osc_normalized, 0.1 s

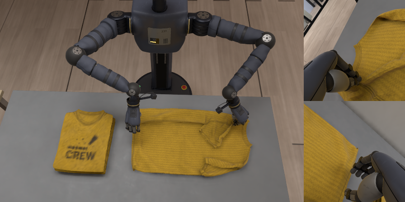R 565 -98 913, 0 0 -100, 100 0 0, 36, tips 15 21 125, 21 72 125, 4 72 126, -12 72 122, -28 74 109. L 508 430 856, -1 0 -100, -67 -74 0, 0, tips 11 -45 125, 21 -47 125, 2 -50 126, -13 -47 121, -28 -49 109. Base. Camera 1099 54 2179, -48 -6 -88, -5 100 -4

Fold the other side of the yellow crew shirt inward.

[0.000, 0.000, 0.000, 0.000, 0.000, 0.000, 0.25, 0.000, 0.000, 0.000, 0.000, 0.000, 0.000, 0.000, 0.000, 0.000, 0.000, 0.000, 0.000, 0.000, 0.000, 0.000, -0.044, 0.015, 0.009, 0.000, -0.002, -0.062, 1.00, 0.000, 0.000, 0.000, 0.000, 0.000, 0.000, 0.000, 0.000, 0.000, 0.000, 0.000, 0.000, 0.000, 0.000, 0.000, 0.000, 0.000, 0.000]
